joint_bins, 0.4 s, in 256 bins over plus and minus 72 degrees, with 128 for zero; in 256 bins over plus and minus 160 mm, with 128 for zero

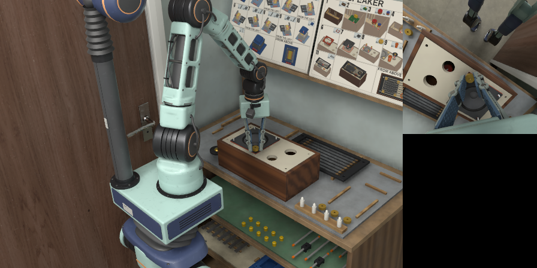R joints -26 17 -19 127 9 37 130, 397 52 151, 0 0 -100, -77 64 0, 22. Torso joints 379. Base. Camera -675 -999 1090, 54 67 -51, 75 -65 -7

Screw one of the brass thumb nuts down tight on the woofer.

128 128 128 128 128 128 128 69 128 128 128 128
